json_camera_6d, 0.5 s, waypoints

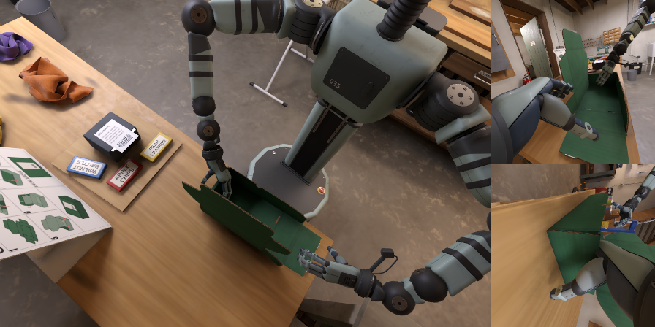R -103 85 821, -43 77 47, 80 56 -19, 78, tips 12 -4 104, 18 87 105, 3 87 105, -11 84 102. L 194 239 681, -42 -31 86, 89 7 46, 81, tips 13 10 103, 18 -89 104, 3 -89 105, -11 -90 102. Base. Camera 805, 11 -44 -89
{"right": {"position": [-0.103, 0.085, 0.821], "rotation": [0.410, -0.301, 0.861, 0.805, 0.563, -0.187], "gripper": 0.078, "thumb": [0.012, -0.004, 0.104], "index": [0.018, 0.087, 0.105], "middle": [0.003, 0.087, 0.105], "ring": [-0.011, 0.084, 0.102]}, "left": {"position": [0.194, 0.239, 0.681], "rotation": [0.197, -0.950, -0.243, 0.888, 0.067, 0.455], "gripper": 0.081, "thumb": [0.013, 0.010, 0.103], "index": [0.018, -0.089, 0.104], "middle": [0.003, -0.089, 0.105], "ring": [-0.011, -0.090, 0.102]}, "base": [0.000, 0.000, 0.000]}

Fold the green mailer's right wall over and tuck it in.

{"right": {"position": [-0.099, 0.084, 0.818], "rotation": [0.408, -0.298, 0.863, 0.806, 0.562, -0.187], "gripper": 0.075, "thumb": [0.012, -0.004, 0.104], "index": [0.018, 0.083, 0.105], "middle": [0.003, 0.084, 0.105], "ring": [-0.011, 0.083, 0.102]}, "left": {"position": [0.194, 0.239, 0.681], "rotation": [0.196, -0.950, -0.243, 0.888, 0.067, 0.455], "gripper": 0.081, "thumb": [0.013, 0.010, 0.103], "index": [0.018, -0.088, 0.104], "middle": [0.003, -0.089, 0.105], "ring": [-0.011, -0.090, 0.102]}, "base": [0.000, 0.000, 0.000]}
